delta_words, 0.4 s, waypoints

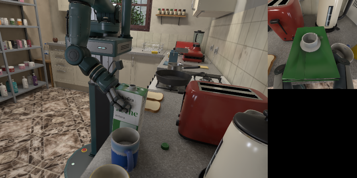R 2 231 461, 78 58 -26, -33 2 -94, 53, tips 0 -34 122, 10 33 123, -10 33 123. Camera 376, 2 37 93, 100 -6 0

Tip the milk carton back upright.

R right 1 down 1 tipaway 0 open 4t500497500i500502500m500502500
